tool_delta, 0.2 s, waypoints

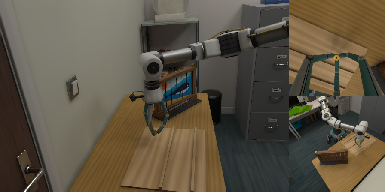R 2 535 881, -1 100 0, 33 0 94, 16, tips 0 -15 199, 12 7 199, -12 7 199. Base. Camera 595, -3 38 92, 100 8 0

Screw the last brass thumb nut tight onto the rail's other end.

R507543452500500500486t500513496i484489493m516489493 B500500500
